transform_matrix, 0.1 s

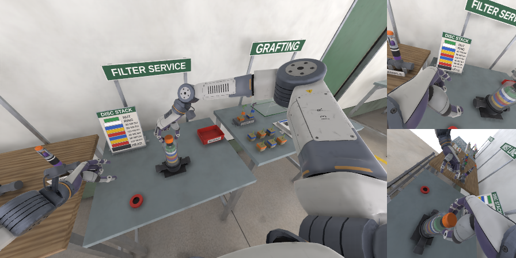R 559 -67 234, -1 -1 -100, 11 99 -1, 45, tips 15 17 124, 23 76 125, 6 76 125, -10 40 66, -22 40 59. L 509 188 190, 25 -72 -64, -94 -33 0, 50, tips 15 -2 124, 15 -92 125, 6 -43 74, -10 -40 66, -22 -39 59. Base. Camera 129 -29 648, 71 -26 -65, -34 -94 0
right matrix: -0.994 0.110 -0.006 0.559 0.110 0.994 -0.013 -0.067 0.005 -0.013 -1.000 0.234; gripper: 0.045; thumb: 0.015 0.017 0.124; index: 0.023 0.076 0.125; middle: 0.006 0.076 0.125; ring: -0.010 0.040 0.066; little: -0.022 0.040 0.059
left matrix: 0.214 -0.943 0.255 0.509 -0.606 -0.333 -0.722 0.188 0.766 0.000 -0.643 0.190; gripper: 0.050; thumb: 0.015 -0.002 0.124; index: 0.015 -0.092 0.125; middle: 0.006 -0.043 0.074; ring: -0.010 -0.040 0.066; little: -0.022 -0.039 0.059
base: 0.000 0.000 0.000

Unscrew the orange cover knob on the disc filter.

right matrix: -0.891 0.453 0.000 0.558 0.453 0.891 -0.001 -0.065 0.000 -0.001 -1.000 0.235; thumb: 0.015 0.016 0.124; ring: -0.010 0.040 0.065
left matrix: 0.215 -0.943 0.255 0.509 -0.606 -0.333 -0.722 0.188 0.766 0.001 -0.643 0.190; index: 0.015 -0.091 0.125; middle: 0.006 -0.043 0.075; ring: -0.010 -0.040 0.067; little: -0.021 -0.039 0.059
